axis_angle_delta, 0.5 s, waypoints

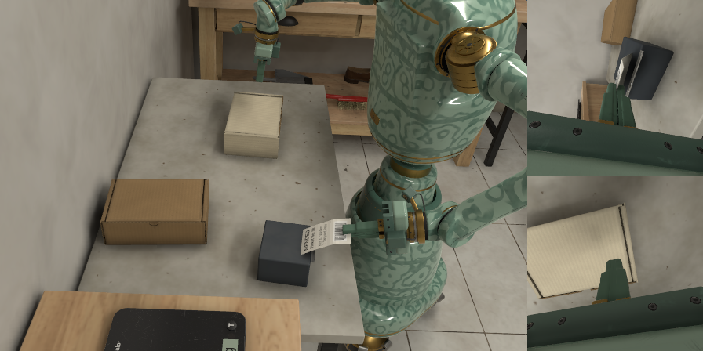R 444 -205 146, 9 -3 -100, -27 -96 0, 0. L 382 438 129, 92 -31 -25, -24 8 -97, 0. Base. Camera 751 1170 911, -19 -76 -63, -98 20 5

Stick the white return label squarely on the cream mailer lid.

right position: 0.0 0.0 0.0
left position: -0.4 0.1 0.9; rotation: -0.32 -0.64 -0.70 0.2
base: 0.0 0.0 0.0
